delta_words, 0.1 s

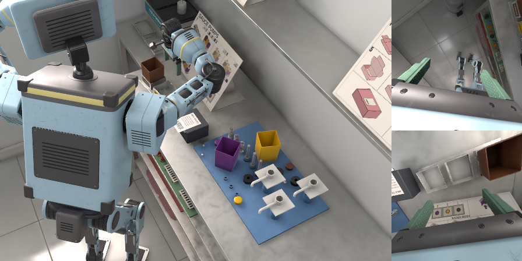R -90 1378 1572, 1 100 1, -49 0 87, 106. L -562 1171 1469, 0 100 0, 97 0 -22, 110. Base. Camera 1578, 1 76 65, 100 -1 0

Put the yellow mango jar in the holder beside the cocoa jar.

R right 41 down 1 near 37 cw 3 L right 0 tipaway 0 B500500500
